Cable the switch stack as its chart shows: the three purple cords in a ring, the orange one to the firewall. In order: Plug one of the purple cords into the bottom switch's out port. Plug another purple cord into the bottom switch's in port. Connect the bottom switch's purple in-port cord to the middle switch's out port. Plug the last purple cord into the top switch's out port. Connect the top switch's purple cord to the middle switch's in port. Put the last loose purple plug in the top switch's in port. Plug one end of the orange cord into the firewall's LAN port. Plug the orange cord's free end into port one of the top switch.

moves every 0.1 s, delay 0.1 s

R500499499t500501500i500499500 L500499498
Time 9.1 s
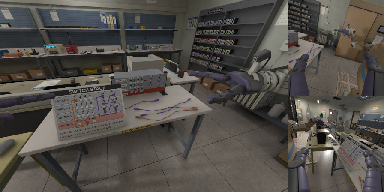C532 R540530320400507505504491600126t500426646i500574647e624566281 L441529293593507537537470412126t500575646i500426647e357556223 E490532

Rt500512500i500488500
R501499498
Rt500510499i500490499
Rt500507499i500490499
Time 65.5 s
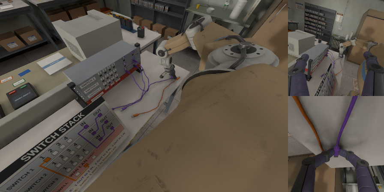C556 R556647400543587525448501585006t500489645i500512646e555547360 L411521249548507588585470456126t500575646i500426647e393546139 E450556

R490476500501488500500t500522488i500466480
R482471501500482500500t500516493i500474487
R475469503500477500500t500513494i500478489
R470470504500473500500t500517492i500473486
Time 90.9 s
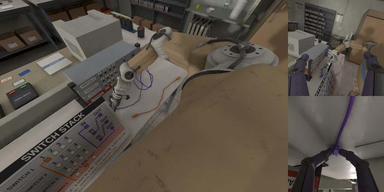C556 R443648327453586482536500407012t500486647i500514647e520555356 L411521249548507588585470456126t500575646i500426647e394546139 E450556

Rt500531481i500457470
hold
hold
Ri500459471
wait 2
R503496499
R503491500500502499500
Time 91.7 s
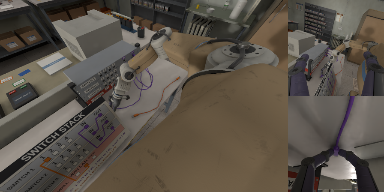C556 R444648327453586482536500407007t500489645i500512645e520555355 L411521249548507588585470456126t500575646i500426647e394546139 E450556

R505482506500505500500t500527484i500461474
R511475512499508500500t500521489i500468482
R518469521499512500500t500516493i500476488
R523466529499516500500t500515493i500477489
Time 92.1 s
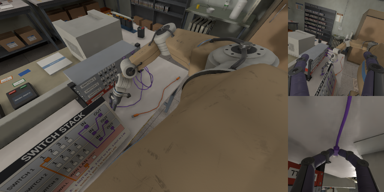C556 R446642329452587485529499404007t500488645i500512646e524551358 L411521249548507588585470456126t500575646i500426647e394546139 E450556

R528465536499520500500t500518491i500473485e535476509
R530465539499521500500t500522489i500469482
R532465541499521500500t500524486i500465478
R531466540499521500500t500527484i500462474
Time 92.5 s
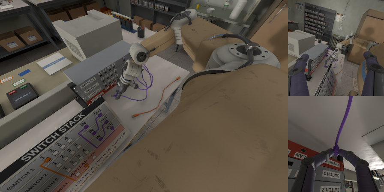C556 R457627344449586498501498400007t500488645i500512646e540542362 L411521249548507588585470456126t500575646i500426647e394546139 E450556

R531466540499522500500t500529482i500459471
R531466541499522500500
R529467540499522500500
R527468539500521500500
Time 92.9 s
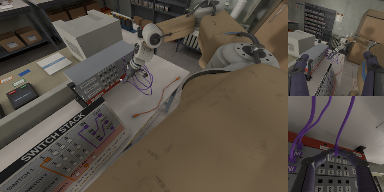C556 R470612362451586513469496405007t500489645i500512646e557535360 L411521249548507588585470456126t500575646i500426647e394546139 E450556

R519474535500518500500
R509480530500515500500
R499488524500511500500t500526485i500461474
R493494517500508500500t500524487i500464477e484493504
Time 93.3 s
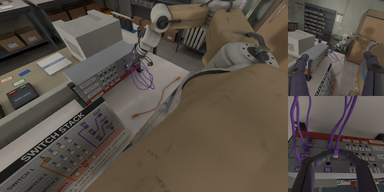C556 R479601378455586525444495417007t500489645i500512646e563531359 L411521249548507588585470456126t500575646i500426647e393546139 E450556

R492498510500505499500t500518491i500471484
R494499505t500512495i500479490
R498499502501501500500
Rt500513494
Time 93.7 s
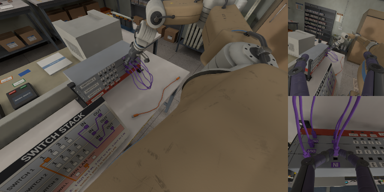C556 R476600384458586528438495422007t500488645i500512646e558530360 L411521249548507588585470456126t500575646i500426647e394546139 E450556

hold
hold
R500499499
hold
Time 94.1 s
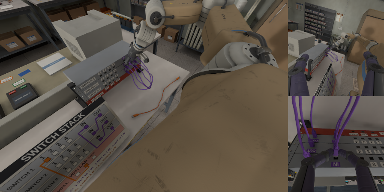C556 R476600384458586529437496422008t500488646i500512646e558530360 L411521249548507588585470456126t500575646i500426647e394546139 E450556

hold
R500498500
R498498500501500499500
R496498501501500498500
R496498502501501497500
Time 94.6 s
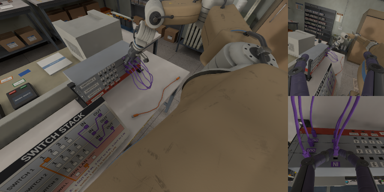C556 R475600384458586530437497422008t500488646i500512646e557529360 L411521249548507588585470456126t500575646i500426647e393546139 E450556

R496498502
R496498502501500499500
R497498503
R497498503
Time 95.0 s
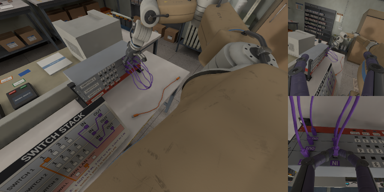C556 R473600386461587531437499422008t500488646i500512646e553529361 L411521249548507588585470456126t500575646i500426647e394546139 E450556

R498499502
R499499501
Rt500516493i500477489
Rt500519491i500473485
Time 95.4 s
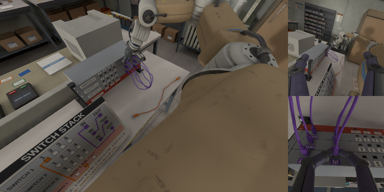C556 R472600387461587531437500422008t500488646i500512646e552528361 L411521249548507588585470456126t500575646i500426647e393546139 E450556

Rt500522489i500469482
Rt500524487i500465478
R499498500t500528483i500460472
R498499501t500529482i500459470
R497499502
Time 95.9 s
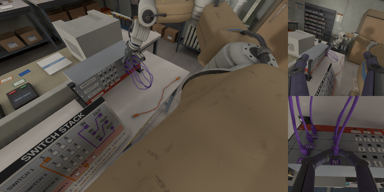C556 R471600387461587531437500422007t500489645i500512645e551528361 L411521249548507588585470456126t500575646i500426647e393546139 E450556

R496499503
R495499504
R493499505
R492499505
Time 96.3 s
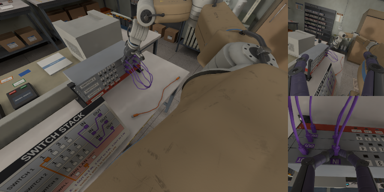C556 R470600388462587531437500422006t500489645i500512645e549529362 L411521249548507588585470456126t500575646i500426647e393546139 E450556

R494500504
R495499504
hold
hold
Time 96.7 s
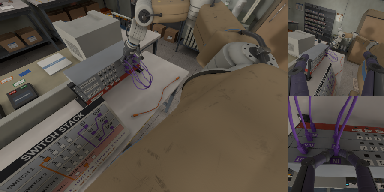C556 R469600389462587530437500422006t500489645i500512645e547529362 L411521249548507588585470456126t500575646i500426647e393546140 E450556

hold
R497498502
R499498500
R500498499
R502498498
hold
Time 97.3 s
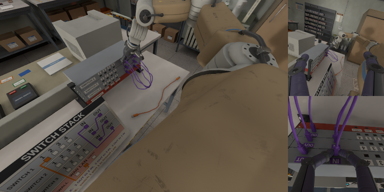C556 R470600389462587531437500422006t500489645i500512645e549529362 L411521249548507588585470456126t500575646i500426647e393546139 E450556

R501498498
Rt500526484i500462475
Rt500522489i500469482
Rt500515493i500478489
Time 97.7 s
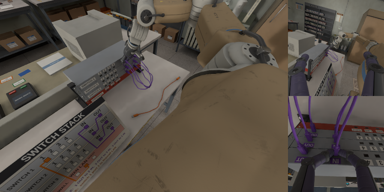C556 R470600388461587531437500422007t500488645i500512645e550529361 L411521249548507588585470456126t500575646i500426647e394546138 E450556

Rt500505498i500492497
R500498499t500499500i500501500
Rt500498500i500503500
R500498500t500496500i500504500
Rt500492500i500508500
R501498499t500492500
R503496498t500495500
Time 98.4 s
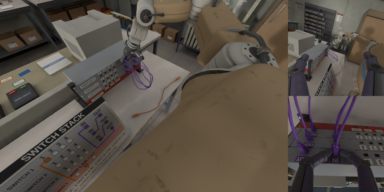C556 R470600388461587531437500422018t500482646i500517646e550529361 L411521249548507588585470456126t500575646i500426647e394546139 E450556

R505492496
R507486493500499500500
R508481490500497500500
R512483482500494500500
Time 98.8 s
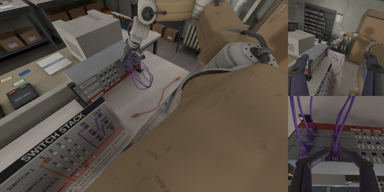C556 R471597387461587531437500422028t500477646i500522646e552528361 L411521249548507588585470456126t500575646i500426647e394546138 E450556

R517488472500490500500
R520497462499486500500
R522505455499483498500
R522512452498481495500
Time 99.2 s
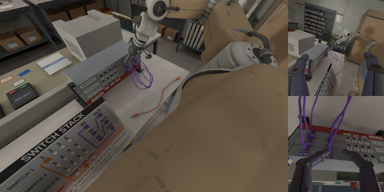C556 R478592375457587525449499414028t500478646i500522646e561527359 L411521249548507588585470456126t500575646i500426647e394546139 E450556

R520516451496480492500e506501498
R516521452495481487500e488495504
R513525453496481484500
R512528455497480482500
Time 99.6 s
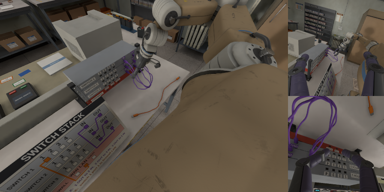C556 R486599354462592510475500403028t500478646i500522646e563528358 L411521249548507588585470456126t500575646i500426647e393546139 E450556

R510530457498481483500
R508534458499481488500
R506537461500481493500
R504539465499482500500
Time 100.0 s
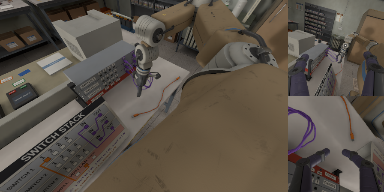C556 R491614335484599500504500400028t500477646i500522646e545529362 L411521249548507588585470456126t500575646i500426647e394546139 E450556

R502538470498483506500
R502533477496486512500
R501527484494490517500
R501520493494494519500
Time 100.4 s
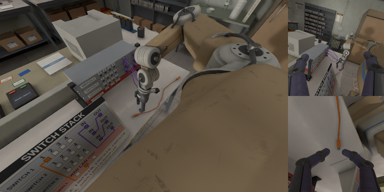C556 R491630322479597492529499404028t500477646i500522646e542542362 L411521249548507588585470456126t500575646i500426647e394546139 E450556

R501512500495497519500
R500506502496498515500
R499502504497499510500
hold
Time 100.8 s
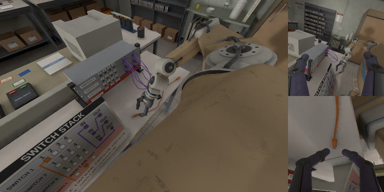C556 R490637319457589483536499407028t500477646i500522646e562549358 L411521249548507588585470456126t500575646i500426647e393546139 E450556

hold
R501499500
hold
hold
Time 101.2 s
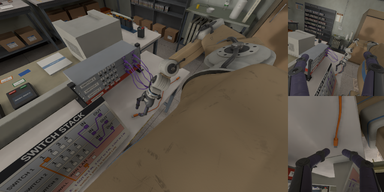C556 R490637320454587481537499407028t500477646i500522646e566549357 L411521249548507588585470456126t500575646i500426647e393546139 E450556

R499503499
R497507498500501501500
R495513498
R493518498501501500500e485510503
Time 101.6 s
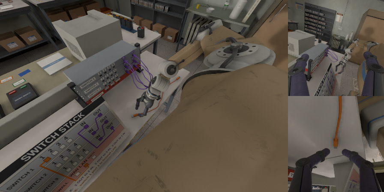C556 R489639319453586481536499407028t500477646i500522646e565550357 L411521249548507588585470456126t500575646i500426647e393546139 E450556

R494518498
R496514499
R499509498
R500505498
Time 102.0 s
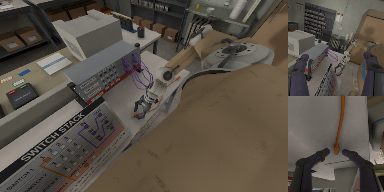C556 R487647319453587482535500406028t500477646i500522646e559554357 L411521249548507588585470456126t500575646i500426647e393546139 E450556

R500502499
Ri500500501
Rt500502500i500497500
Rt500506498i500490497
Rt500513496i500482494
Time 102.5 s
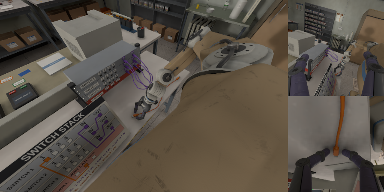C556 R486648319453587483535500406027t500478646i500521646e559556357 L411521249548507588585470456126t500575646i500426647e393546139 E450556

Rt500522491i500470485
Rt500527486i500464477
Rt500520491i500473485
Rt500515494i500480491
